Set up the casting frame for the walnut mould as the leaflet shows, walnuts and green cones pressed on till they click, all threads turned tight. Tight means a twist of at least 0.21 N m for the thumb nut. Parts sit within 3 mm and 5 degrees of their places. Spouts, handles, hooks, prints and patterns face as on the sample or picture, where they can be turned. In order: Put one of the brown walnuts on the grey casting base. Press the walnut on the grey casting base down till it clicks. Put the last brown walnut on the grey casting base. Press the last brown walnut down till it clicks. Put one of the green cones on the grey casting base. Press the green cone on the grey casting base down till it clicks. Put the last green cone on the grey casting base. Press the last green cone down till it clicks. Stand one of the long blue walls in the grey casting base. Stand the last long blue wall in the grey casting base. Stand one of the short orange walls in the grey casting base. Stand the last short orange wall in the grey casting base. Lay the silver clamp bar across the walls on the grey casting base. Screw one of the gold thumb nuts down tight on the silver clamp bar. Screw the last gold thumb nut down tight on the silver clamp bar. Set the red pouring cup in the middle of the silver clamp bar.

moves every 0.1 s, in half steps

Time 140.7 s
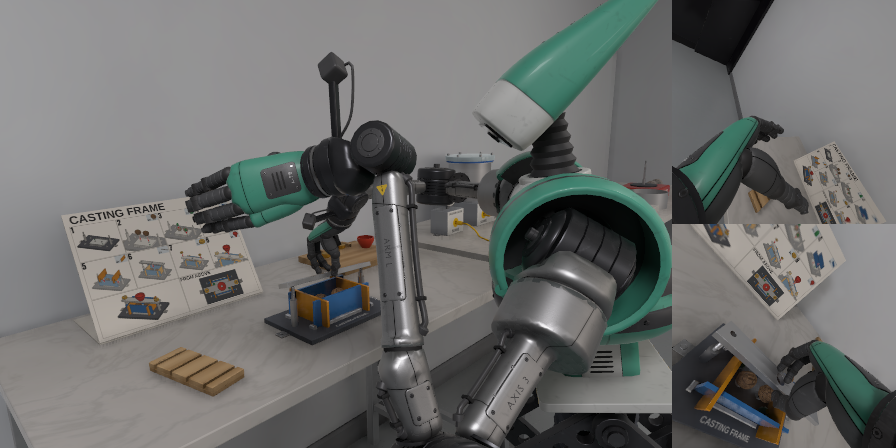C512 R491585519515598515433499574025t516527623i524574626m506561622r490542556l478542551e561544554 L465521409456523587587486548096t515512623i521394624m504394625r487393622l472396602e520585348

Rt499486501i500512498m500518503r500498506l500499504
Rm501514502r500499504l500499503
Ri500503499r500500503l500500506
Ri500497500m501503500r500500502
Rt500499500i500496501r500500502
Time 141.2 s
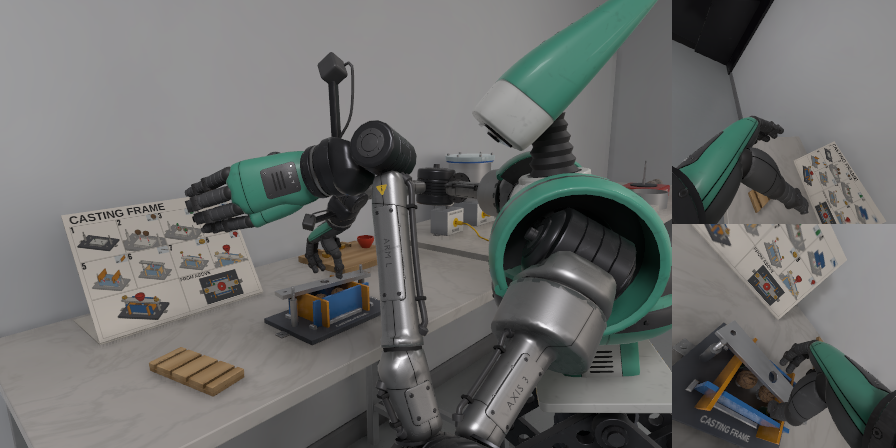C512 R491585519515598515433499574053t515514624i524584625m506580625r490540562l478539558e561544554 L465521409456523587587486548096t515512623i521394624m504394625r487393622l472396602e520585348

R500498500m500501500r500500502
Rr500500502e504488502
R500496500i500499500r500500502
Rr500500502
hold
